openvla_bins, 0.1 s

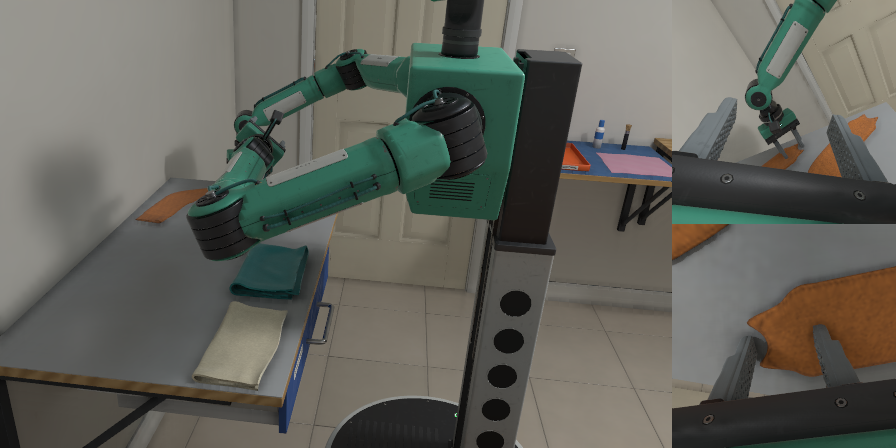R -292 -118 1967, -8 91 40, -94 6 -33, 50. L -173 -228 1540, 5 -40 91, 74 63 24, 80. Base. Camera 1523, 4 -91 -41

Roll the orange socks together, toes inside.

128 128 128 128 128 128 117 128 128 128 128 128 128 186 128 128 128
